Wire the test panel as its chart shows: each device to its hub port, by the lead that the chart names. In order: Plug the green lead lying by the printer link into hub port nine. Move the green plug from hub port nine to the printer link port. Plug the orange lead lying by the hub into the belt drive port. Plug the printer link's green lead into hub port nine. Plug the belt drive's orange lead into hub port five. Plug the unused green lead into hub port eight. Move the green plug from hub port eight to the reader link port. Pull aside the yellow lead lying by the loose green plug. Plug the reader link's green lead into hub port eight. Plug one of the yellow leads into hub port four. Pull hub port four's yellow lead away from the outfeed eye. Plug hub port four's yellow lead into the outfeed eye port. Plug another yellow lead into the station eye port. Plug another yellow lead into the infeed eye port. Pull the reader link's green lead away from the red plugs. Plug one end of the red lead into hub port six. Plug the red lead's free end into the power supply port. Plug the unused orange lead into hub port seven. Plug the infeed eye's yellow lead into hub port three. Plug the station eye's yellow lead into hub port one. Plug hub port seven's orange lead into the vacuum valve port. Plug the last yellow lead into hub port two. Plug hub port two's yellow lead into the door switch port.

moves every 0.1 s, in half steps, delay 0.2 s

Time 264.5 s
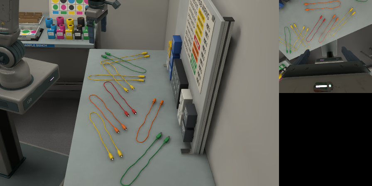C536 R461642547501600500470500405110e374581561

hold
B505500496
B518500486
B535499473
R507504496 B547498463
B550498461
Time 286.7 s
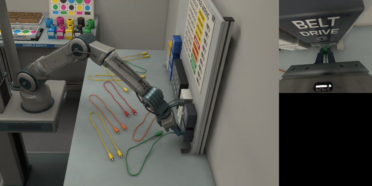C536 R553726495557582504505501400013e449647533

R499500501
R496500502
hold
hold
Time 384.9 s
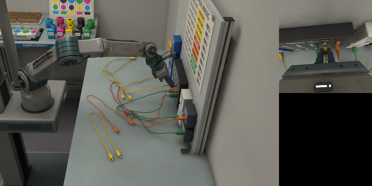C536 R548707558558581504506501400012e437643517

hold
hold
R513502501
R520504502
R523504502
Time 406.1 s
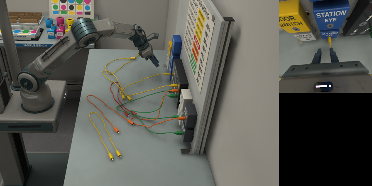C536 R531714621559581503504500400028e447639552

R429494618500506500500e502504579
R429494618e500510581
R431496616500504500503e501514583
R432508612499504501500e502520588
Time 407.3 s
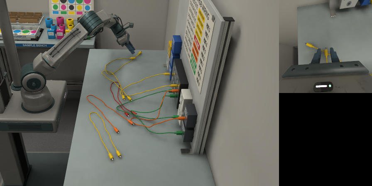C536 R498726672558581498498499400031e447647592

hold
R500502500
hold
hold
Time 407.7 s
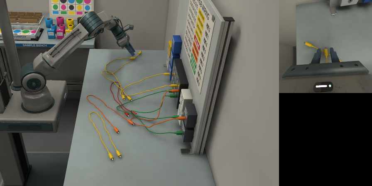C536 R499728672558582498498500400031e448648593

hold
R497510497501500490495
R496520496501500479492
R494528497499500477500
R497528497500500483500e500508514
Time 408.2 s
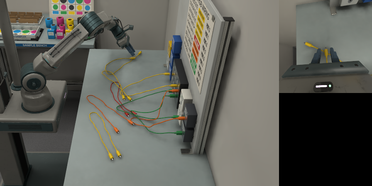C536 R499729672560580498498500400027e448648593

R498524496500500492500
R500518497
R499510501
R500506500500500500477
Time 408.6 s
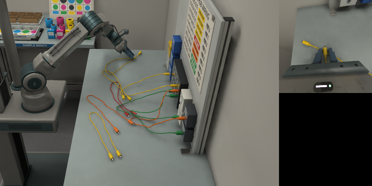C536 R498734671569573498498500400023e447649596

hold
hold
hold
R500498500
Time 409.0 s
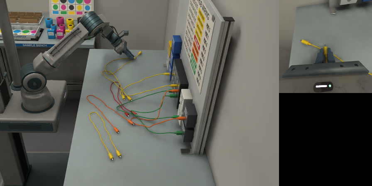C536 R498736671569572499498500400012e447650597

R500490500
R500478500
R500456497
R503434494
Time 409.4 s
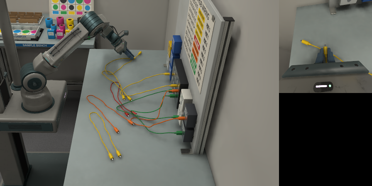C536 R498735671569572499498500400012e447649596

R508410480500498503500
R517400461500498506500e479452441
R532410429502498507500e481450418
R544430401500498508500e481454407
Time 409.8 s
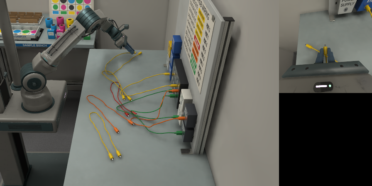C536 R498723670569573499498500400012e443643592

R554454383500496508500e481458401
R555470376500496508500e481468404
R558478373500496508500e482476408
R558480376500496508500e485486414
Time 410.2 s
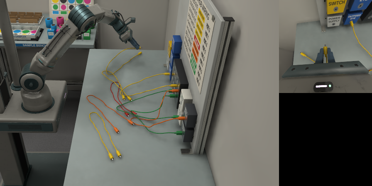C536 R507708652565576501501500400012e439633574

R564486384500498508500e495498424
R571492396499498507500e508510436
R576500420499498507500e524524454
R575508444e536534471
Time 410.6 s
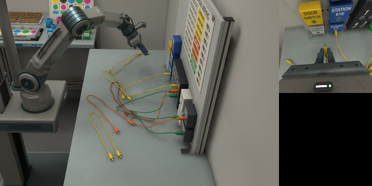C536 R519704627560580502503501400012e437630556

R566514472
R552514489500500500500
R532510498
R518506498
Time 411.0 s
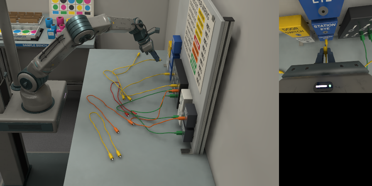C536 R534705614557582503504500400012e443636550

R507502501
R503500503
hold
hold
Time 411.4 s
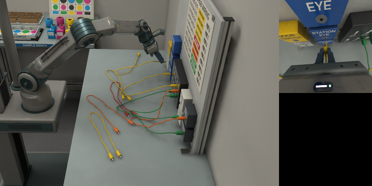C536 R539707614557582503504501400012e446639550

hold
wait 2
R508496497
R517492497500498500500
R520492497
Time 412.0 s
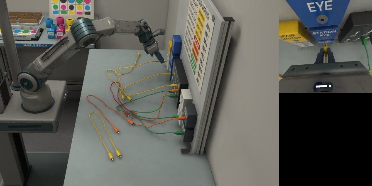C536 R539707615557582503504501400012e446639550

R518492498
R517494500
R513498501
R510500501
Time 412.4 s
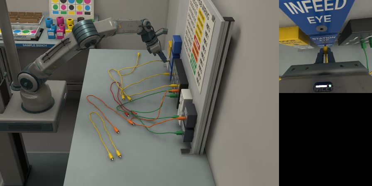C536 R543705614557582503505501400012e448641551

R508500500
R511500500
R514500500
hold
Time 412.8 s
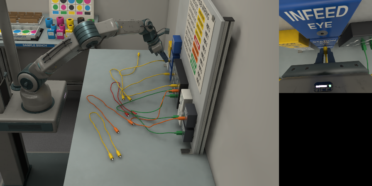C536 R545705614557582503505501400012e449642551

R510500498
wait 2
R514502500
R520504500
R523504499
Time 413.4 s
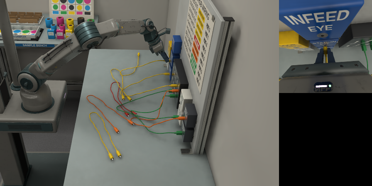C536 R545705614556582503505500400012e450643552

R523504499
hold
hold
R507502498
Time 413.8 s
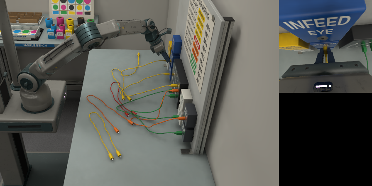C536 R547705614556583503505500400012e451644553

R499502499e494494492
R496502499e496496490
hold
hold
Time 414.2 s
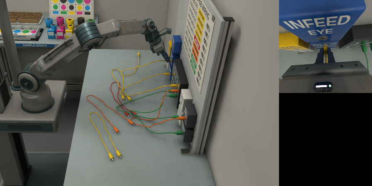C536 R547705614557582503505500400012e451644552

R497500497499502501513
R496500499
R497500500500500500500
hold
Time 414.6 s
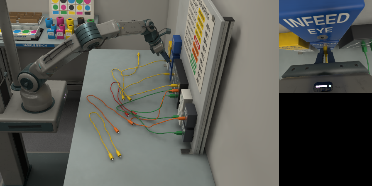C536 R547705614558582503505500400021e451643551

R500500500
R492492500
R483482500
R469466498
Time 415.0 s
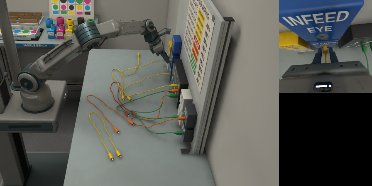C536 R546705614558582503505500400025e450643551

R455456493500504500500
R434456473500514500500
R418468452500526500500e426438485
R413494426499542501500e422440489
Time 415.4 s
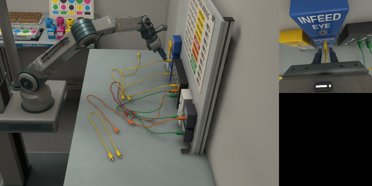C536 R540699614558582503504500400025e445638550

R414520410499554501503e426450499
R419536403499558501500
R418538400500560500500
R420538401500560500500
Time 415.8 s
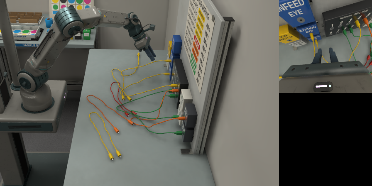C536 R524697601556582488478500402025e430626549

R421542403500560503500
R427552411500556503500
R436564419499552501500e498500496
R451572442499542501500e522510491
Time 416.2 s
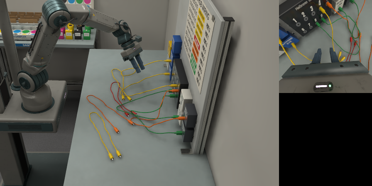C536 R508705581547582466441501419028e418620551

R467576460499530501500e539518491
R484568479499518501500
R493554490500510500500
R499536499500506500500
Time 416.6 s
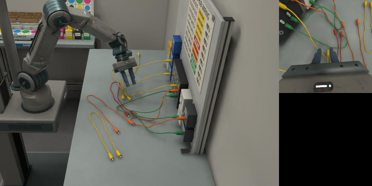C536 R497719568534582454420500441028e421621550

R499520499
R500510500
hold
hold
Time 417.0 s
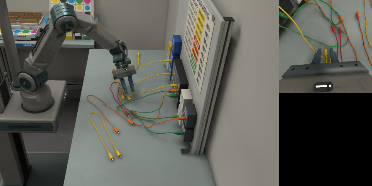C536 R496728567531582452416500445028e427624550

hold
R500500500
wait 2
R500512503500502500497
R502526504500502500495
R503534506
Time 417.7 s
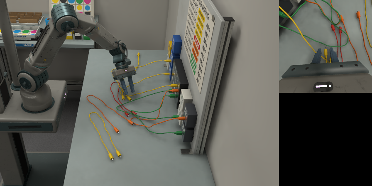C536 R496728567531582452416500445027e427624550

R502534504
R500528503
R501522501
R500512500
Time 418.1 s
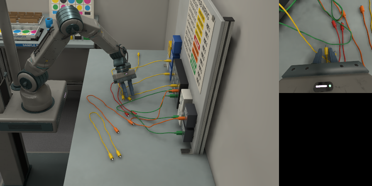C536 R497735567531582452416500446023e432627550

R500506500500500500477
hold
hold
hold
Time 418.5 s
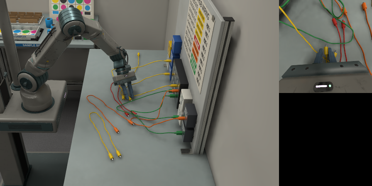C536 R497737568531582452416500446013e434628550

hold
R500492500
R499478499e486492495
R500452500500498500500e467480494
R500430500500496500500e450470497
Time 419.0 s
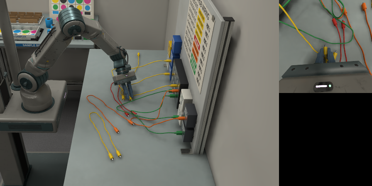C536 R497736568531582452416500446013e434628551

R501404501500492500500e432460504
R504386504500488500500e420456509
R507374513500482500500e414458512
R513372524500472500500
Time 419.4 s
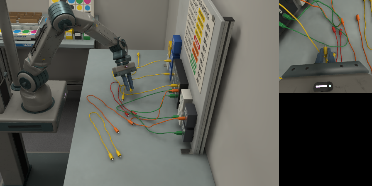C536 R497720568533582453418500442013e424623550

R526384542500456500500
R538402559500442500500
R548432574500432500500
R553458586500428500500e511504483
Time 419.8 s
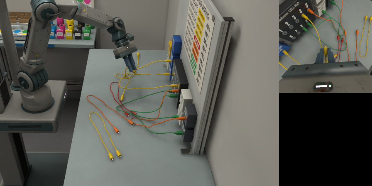C536 R501696574543582462435500424013e407615553

R562468600500430500500e549518469
R571468612503438500500
R578470613503452500500
R582478606500466500500
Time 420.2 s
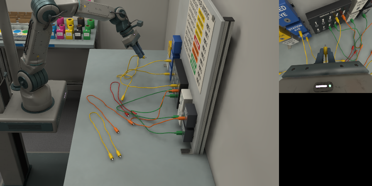C536 R512686593556582487478499403013e409616551

R585494579500476500500
R585506553500484500500e591556515
R571512524501490499500e568548510
R555514511500494497500e548536507
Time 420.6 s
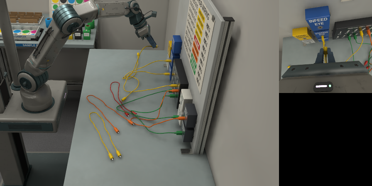C536 R528683612556583500501500400013e429625551

R535512503
R520506502
R508502500500500500500
R503500500
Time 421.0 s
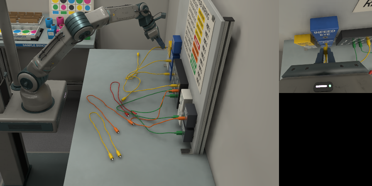C536 R539685615557582502504500400013e441633553

hold
hold
hold
hold
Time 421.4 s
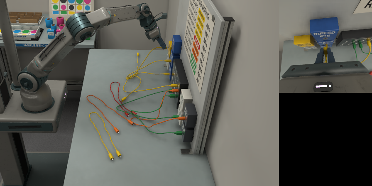C536 R539685615557582502504500400013e442634553

hold
hold
hold
R507494498501498501500
R514490497501496501500
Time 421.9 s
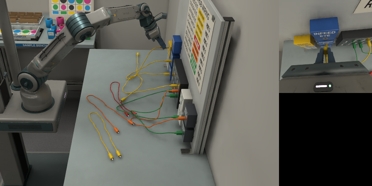C536 R539685615557582502504500400013e442634553

R518492495501496501500
R520494497
R514496500500498500500
R511498500
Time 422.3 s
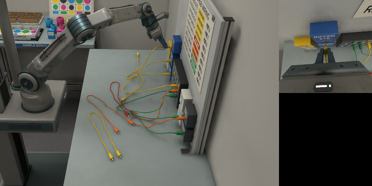C536 R542684614556582504506501400013e443636553

R508498500
R511498500
R511500500
R514500500
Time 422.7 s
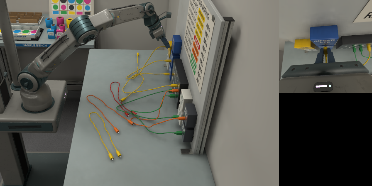C536 R544683614556583505507501400013e445637554

hold
hold
hold
R514502500
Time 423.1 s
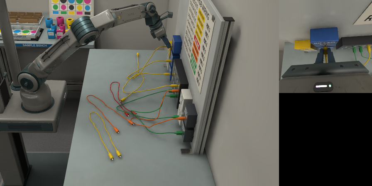C536 R545683614555583505507501400013e446638555

R521504501
R523504502
R521504501
hold
